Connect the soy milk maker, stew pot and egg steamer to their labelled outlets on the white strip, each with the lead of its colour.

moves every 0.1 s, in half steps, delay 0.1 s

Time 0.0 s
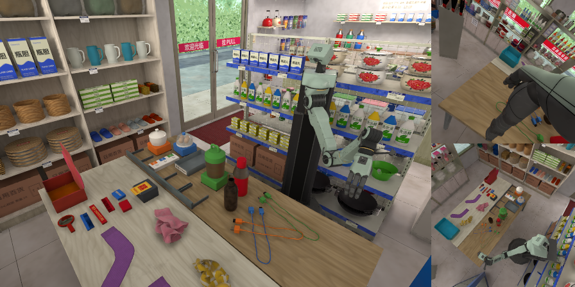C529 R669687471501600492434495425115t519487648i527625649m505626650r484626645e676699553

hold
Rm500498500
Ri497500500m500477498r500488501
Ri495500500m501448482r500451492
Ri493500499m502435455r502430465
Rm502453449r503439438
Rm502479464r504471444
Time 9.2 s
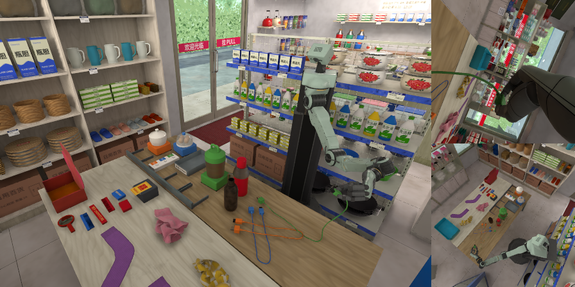C529 R634674446404525510488493401010t520536648i521576650m508554576r486552568e678692548

R540478413503478508500
R540468415504478506500
R535456419504478506500
R530444430502480505500
R523434440503484503500
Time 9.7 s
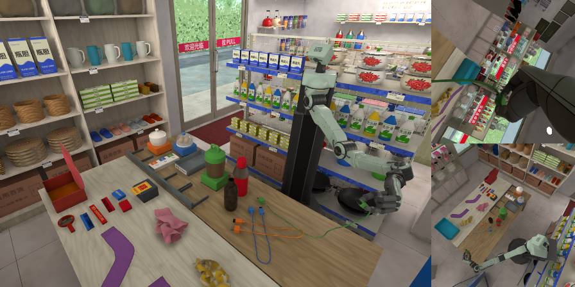C529 R646665421402516492507497400010t520536648i521576650m508554576r486552568e682672538

R516426452503486503500
R507420466500488504500
R498420481
R492426494499496502500
R494456499
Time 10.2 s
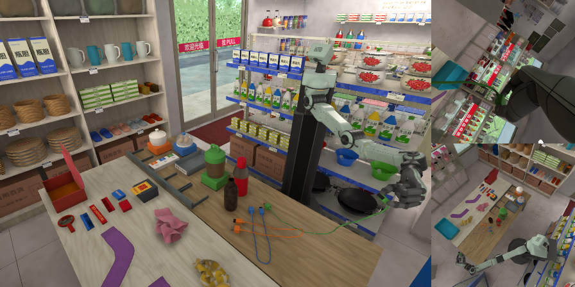C529 R650644409402512482518499402010t520536648i521576650m508554576r486552568e683651532

R497486501
hold
hold
hold
hold
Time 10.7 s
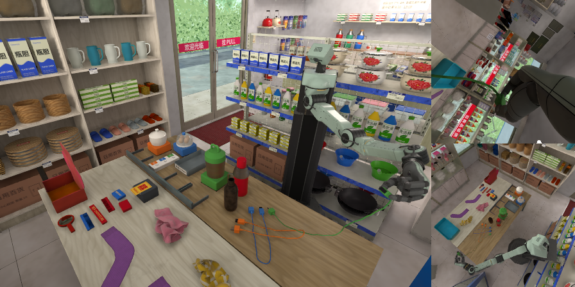C529 R649639409402511481519499402010t520536648i521576650m508554576r486552568e682650531

hold
hold
hold
hold
hold
R498494499
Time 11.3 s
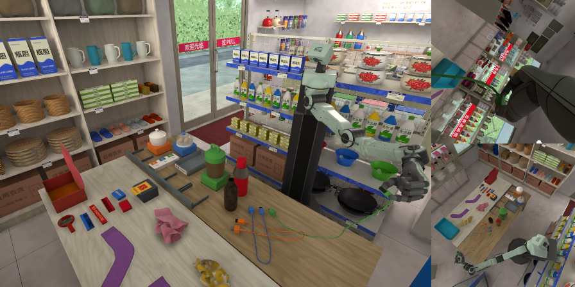C529 R649639409402511481519499402010t520536648i521576650m508554576r486552568e682650531

R484472497
R469446495
R462430496502498501500t505525492
R460426497
R458426496499498502500
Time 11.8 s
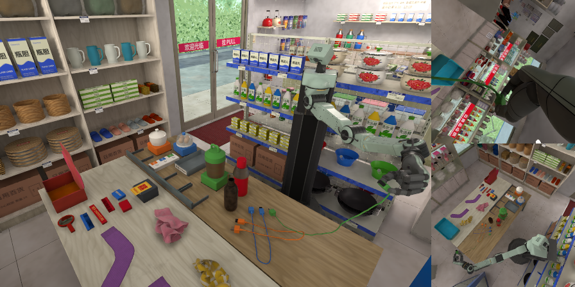C529 R643629408402511481519500402010t520536648i521576650m508554576r486552568e680643530

R457426498499498502500
R455428501501498503500
R453430507500498504500
R449432510500498504500
R449434510500500504500
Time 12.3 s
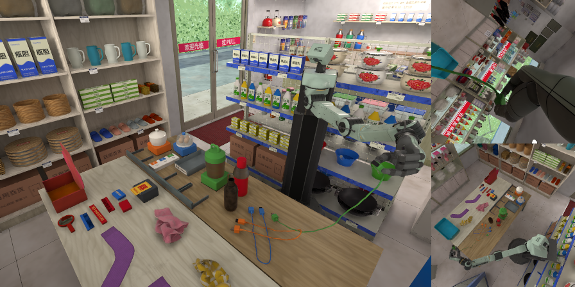C529 R631608408403508479521501402010t521536648i521576650m508554576r486552568e673632528

R450436512500502504500
R453442516500502504500
R458448514500500504500
R467462509500500504500
R482478505
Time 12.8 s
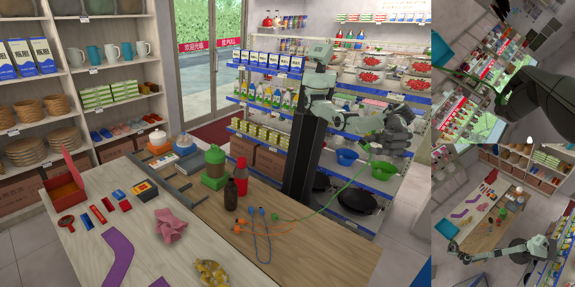C529 R618591412402504480520502402010t521536648i521576650m508554576r486552568e666624528

hold
Rt502525492
hold
hold
hold
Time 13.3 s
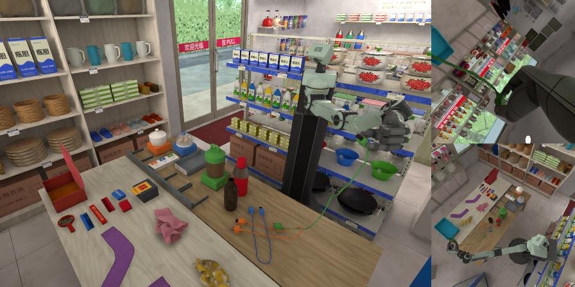C529 R616589412402503480520502402010t521536648i521576650m508554576r486552568e664623528

hold
hold
hold
hold
hold
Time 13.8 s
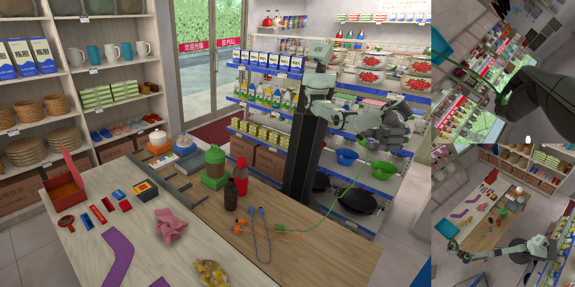C529 R616589412402503480520502402010t521536648i521576650m508554576r486552568e664623528

hold
hold
hold
hold
hold
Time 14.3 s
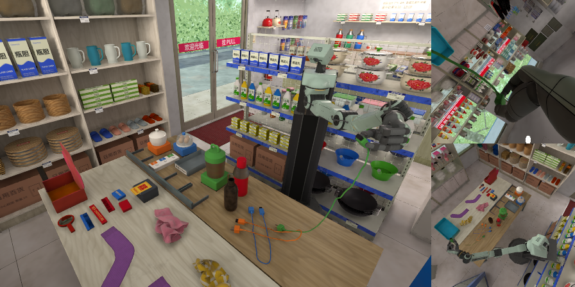C529 R616589412402503480520502402010t521536648i521576650m508554576r486552568e664623528

hold
hold
hold
R483486494497496501500
R467472489495492502500
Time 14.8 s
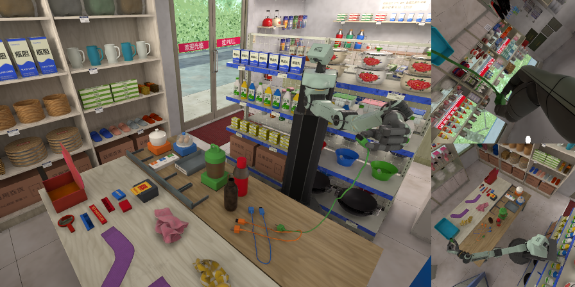C529 R616589412402503480520502402010t521536648i521576650m508554576r486552568e664623528

R459468490493490501500
R460468490492490503500
R463468494494490504500
R464468497496492505500
R462468500493494506500
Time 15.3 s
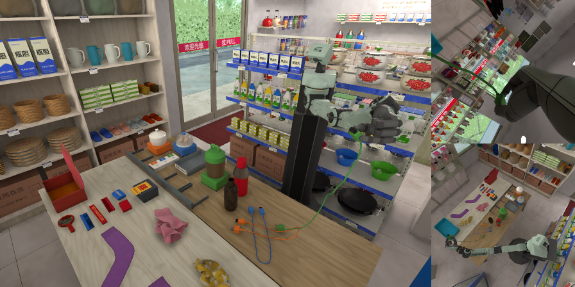C529 R606581409404499472528497404010t521536648i521576650m508554576r486552568e657619529

R460468506493496506500
R464470507
R468472507498498504500
R485484504
hold
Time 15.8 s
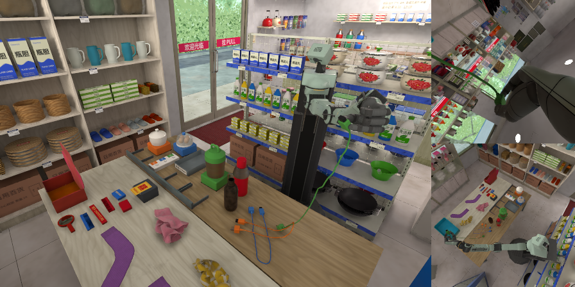C529 R596572410405494469532495405010t521536648i521576650m508554576r486552568e650616530

hold
R500502500
hold
hold
R489490524501502494500
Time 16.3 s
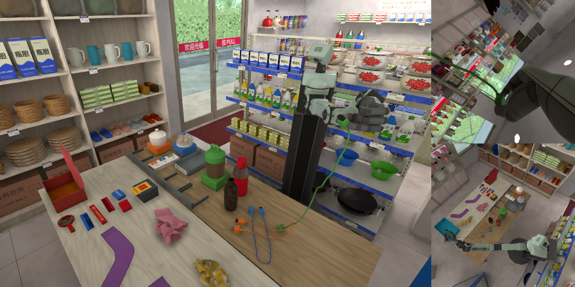C529 R595572410405493468532495405010t521536648i521576650m508554576r486552568e650616530

R477482549502504490500
R467478566503504488500
R460476576503504488500
R456474585502506490500
R456476590504506491500
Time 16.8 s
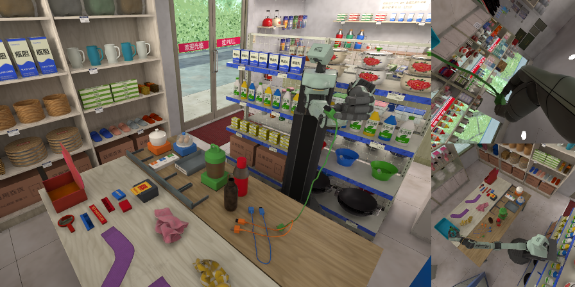C529 R589568423404502470529494405010t521536648i521576650m508554576r486552568e645624530

R460478592503506493500
R460478592503506493500
R460480585503504493500
R463480580
R465480570500502496500
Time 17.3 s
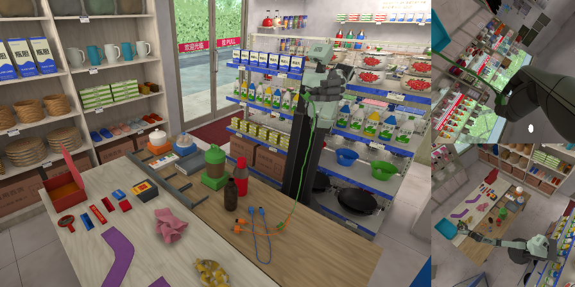C529 R577562448404509474526495404010t521536648i521576650m508554576r486552568e635629532

R468480560502502496500
R474478547502502496500t501525492
R477478536
R479480521
R482480509
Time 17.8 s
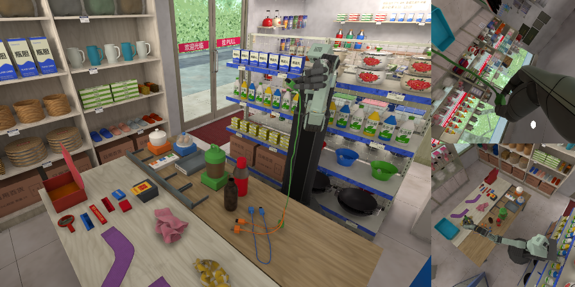C529 R569557463404511474525495403010t520536648i521576650m508554576r486552568e626627535

R486482498500500500500
R488486488499498502500
R491490481
R492494479501498503500
R491500481
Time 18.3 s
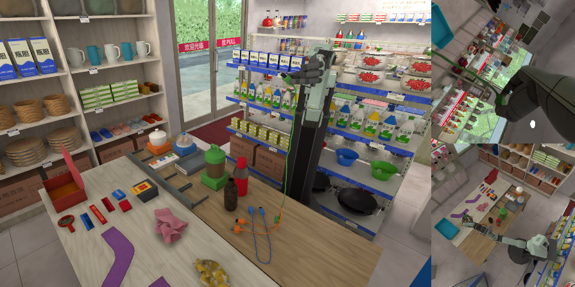C529 R565553462404511474526495404010t519536648i521576650m508554576r486552568e624622536

R489504486499498502500
hold
R498500499
Rt503525492
hold
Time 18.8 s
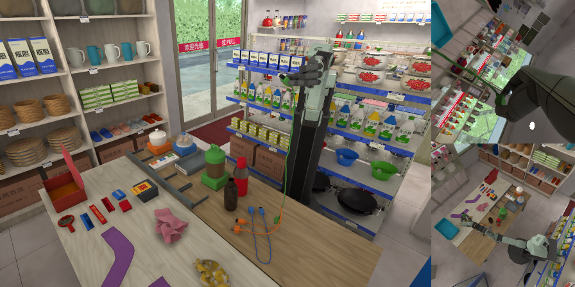C529 R563553459404510473527495404010t519536648i521576650m508554576r486552568e623622537

hold
R500500500
hold
hold
R498500499
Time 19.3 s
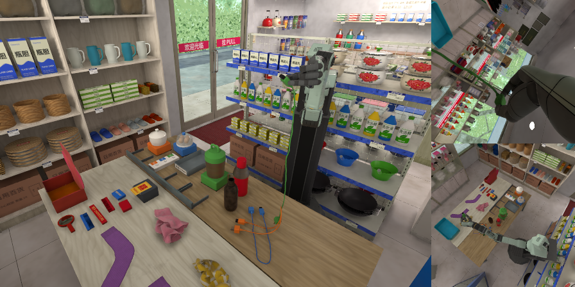C529 R563553459404510473527495404010t519536648i521576650m508554576r486552568e623622537

R486500491500500496500
R474498484501498494500
R470500479501498494500
R469502477500498496500
R476504471500498496500
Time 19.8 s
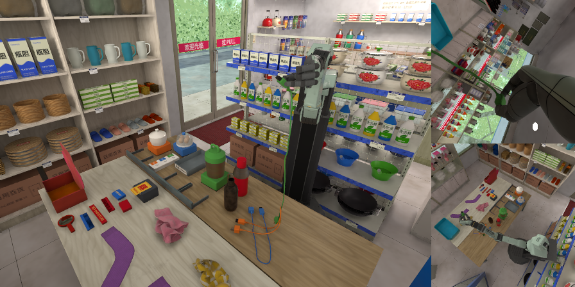C529 R559553455405513472527495404010t519536648i521576650m508554576r486552568e621617538

R486506469500498496500
R497504468500498496500t504525492i503476492
R509504467497496497500
R523502464497496497500
R536504461
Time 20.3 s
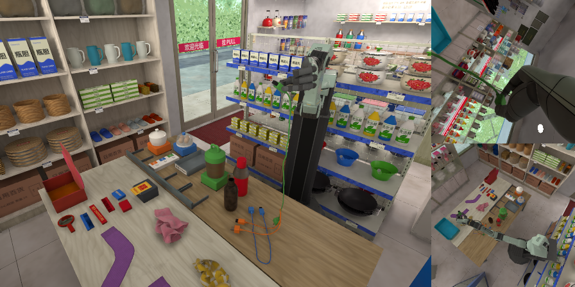C529 R556555446406517470529493405010t520536648i521577650m508554575r486552568e621611540

R548502458500496500500
R555500457500496500500
R561500460499496497500
R564502461498496499500
R565500464498496499500
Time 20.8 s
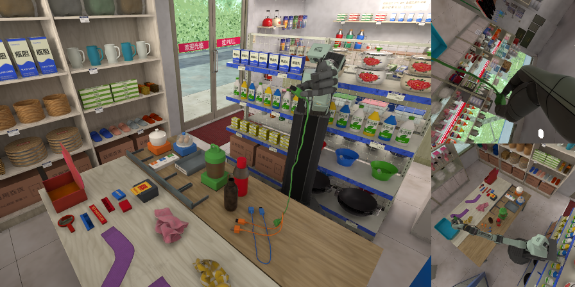C529 R569556435407519468531492405010t520536648i521577650m508554575r486552568e630605537

R565500469500496500500
R559498477500496500500
R550500483
R528498493
hold
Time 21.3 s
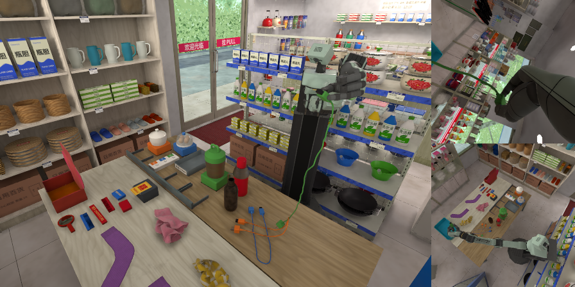C529 R585556427408519465534492406010t520536648i521577650m508554575r486552568e640603535

hold
hold
hold
hold
hold
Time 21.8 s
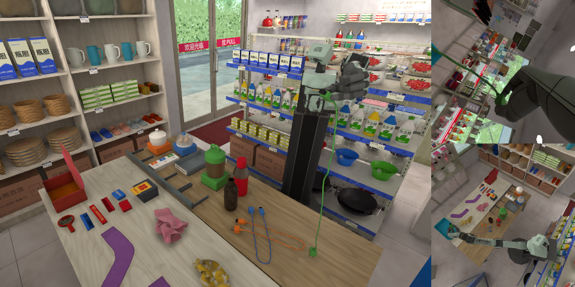C529 R586556426408519465534492406010t520536648i521577650m508554575r486552568e641603535

hold
hold
hold
hold
hold
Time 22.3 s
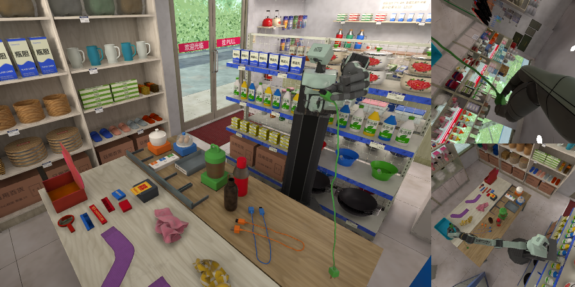C529 R586556426408519465534492406010t520536648i521577650m508554575r486552568e641603535

hold
hold
hold
Rt502525492i504475491
hold
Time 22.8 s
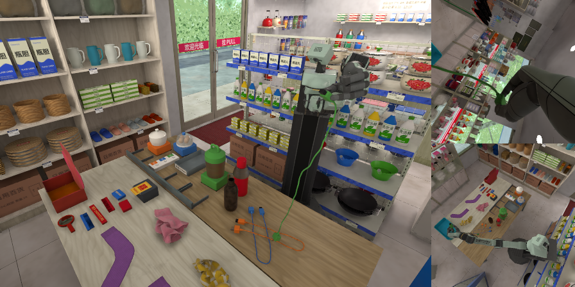C529 R586556426408519465534492406010t520536648i521577650m508554575r486552568e641603535

hold
hold
hold
hold
hold
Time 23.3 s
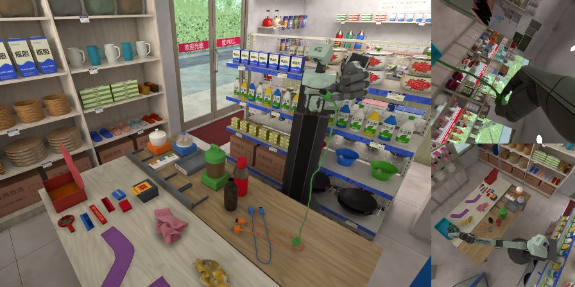C529 R586556426408519465534492406010t520536648i521577650m508554575r486552568e641603535

hold
hold
hold
hold
hold
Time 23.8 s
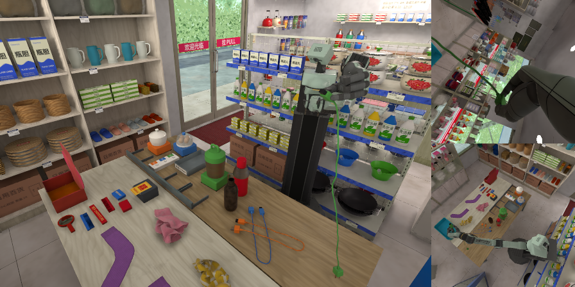C529 R586556426408519465534492406010t520536648i521577650m508554575r486552568e641603535

hold
hold
R491492515501494498500
R479484530500488496500
R471482544500488496500
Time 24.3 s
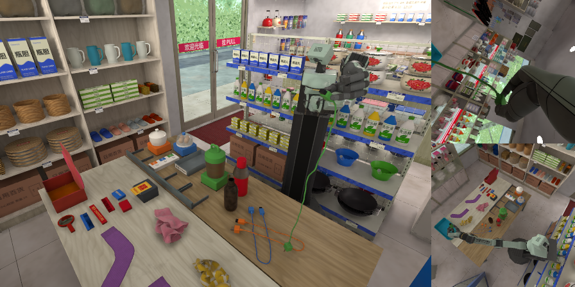C529 R586555427409520463536492407010t520536648i521577650m508554575r486552568e640604535

R467486551502488496500
R471490557502488496500
R476492562501488498500
R480498566501488498500
R486504568501488498500
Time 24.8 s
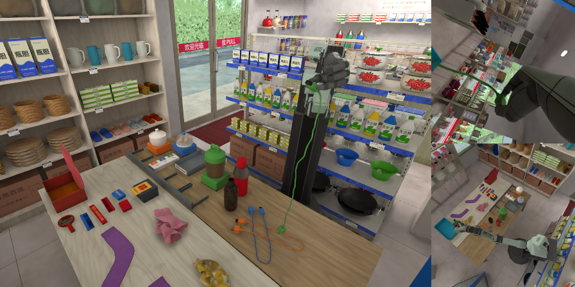C529 R579552441415522452547491412010t520536648i521577650m508554575r486552568e628611537

R494510570501488498500
R501516569503488499500
R510522569503488499500
R516528569503488499500
R522538567503488499500
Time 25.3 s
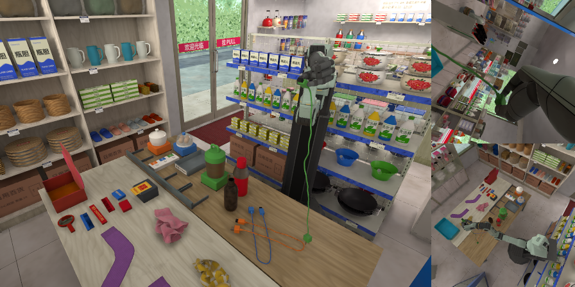C529 R579555460421522442557491418010t520536648i521577650m508554575r486552568e616622540

R527546565503488499500
R530554564503488499500
R532560563502486501500
R532566563502486501500
R528568564502488501500
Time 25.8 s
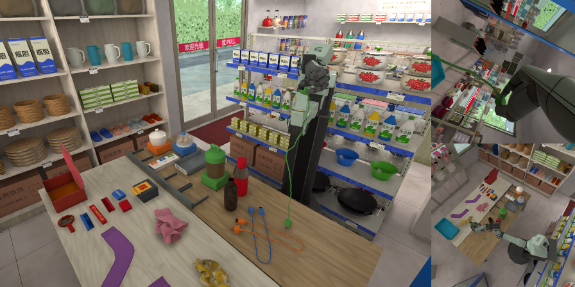C529 R587568478429521433567492426010t520536648i521577650m508554575r486552568e609639544

R518570566501488503500
R508570568501488503500
R488566574503488503500
R475558572501490503500
R482534544502494501500
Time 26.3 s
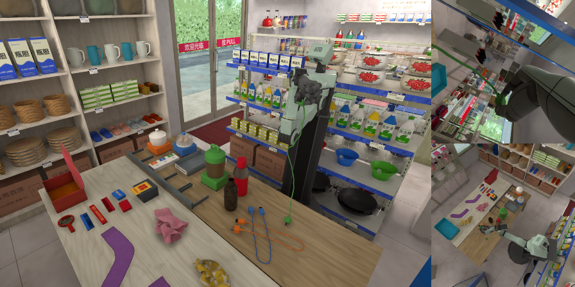C529 R591587497436518425575495434010t520536648i521577650m508554575r486552568e599658555

R493512515502498501500
hold
hold
hold
hold
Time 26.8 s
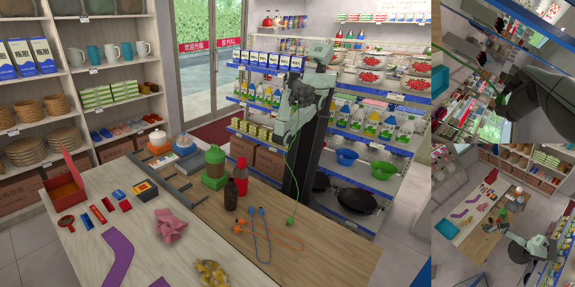C529 R589591502438518424577496436010t520536648i521577650m508554575r486552568e595663560

R497498501
R497498501
hold
Rt501524492
hold
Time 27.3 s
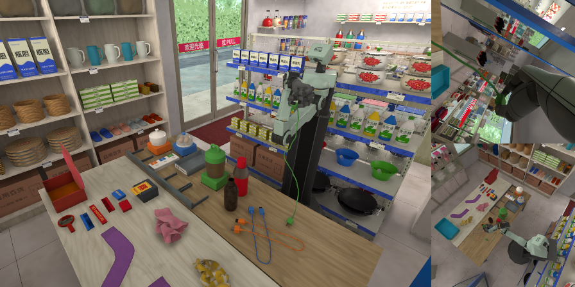C529 R588591503438518424577496436010t520536648i521577650m508554575r486552568e594662561

hold
hold
hold
hold
R498504499493502486500
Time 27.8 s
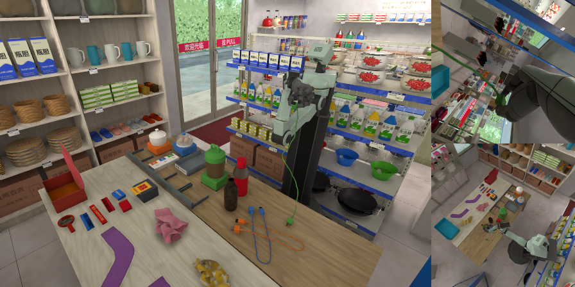C529 R588591503438518424577496436010t518536648i521577650m508554575r486552568e594662561

R495506496488504473500
R494506495487506467500
R493506497487504467500
R495506497486504469500t504524492
R495506497486504469500
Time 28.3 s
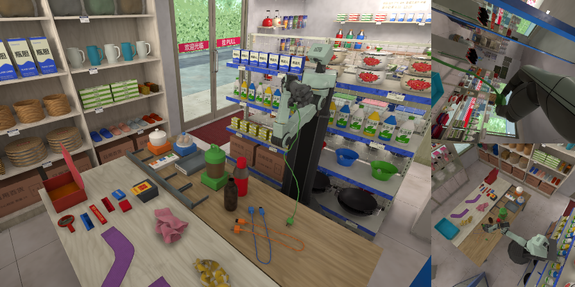C529 R587593502440525424571472435010t518536648i521577650m508554575r486552568e594668563

R495504497485502471500
R495504497483502470500
R494504499484502468500
R494504499486500469500
R494502499483500470500
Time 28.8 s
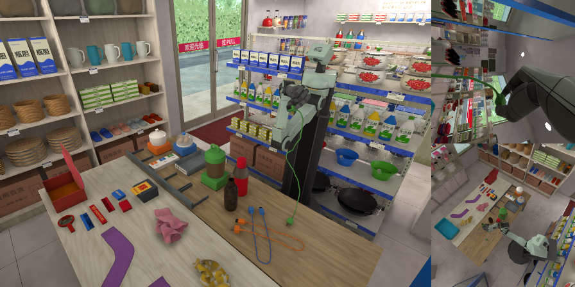C529 R585594501447531421556443440010t519536648i521577650m508554575r486552568e596676566

R496502500483500470500
R495502502483500470500
R493502501482500472500
R492500503482500472500
R494500504480498471500
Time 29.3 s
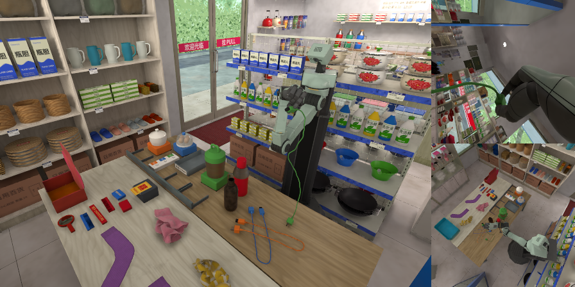C529 R584595501457532416536421451010t519536648i521577650m508554575r486552568e598684570

R493502506480498471500
R493500506480498471500
R493500506480496473500
R492502507479496475500
R491502509479496475500
